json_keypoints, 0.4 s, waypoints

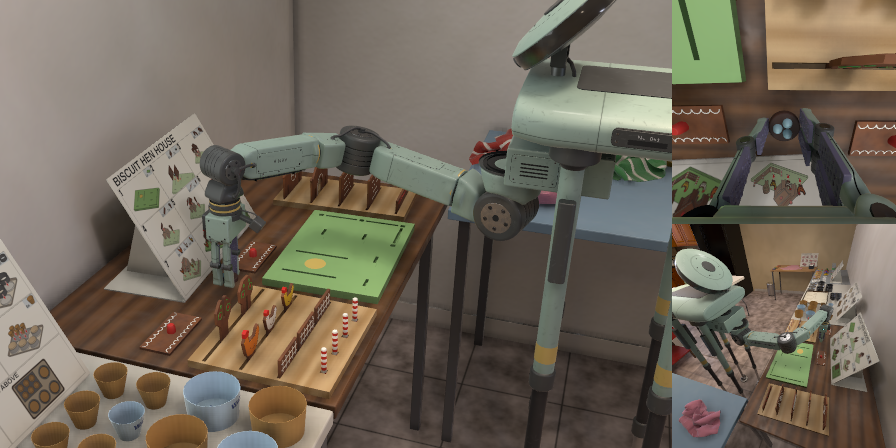R 761 252 51, 0 0 -100, 0 100 0, 39. Base. Camera 57 1610 926, 29 -85 -45, -95 -33 1
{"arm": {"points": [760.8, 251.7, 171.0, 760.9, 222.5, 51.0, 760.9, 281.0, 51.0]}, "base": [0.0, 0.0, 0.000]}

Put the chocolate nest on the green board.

{"arm": {"points": [664.1, 144.9, 193.9, 664.9, 115.9, 73.9, 663.9, 173.8, 73.8]}, "base": [0.0, -0.1, 0.000]}
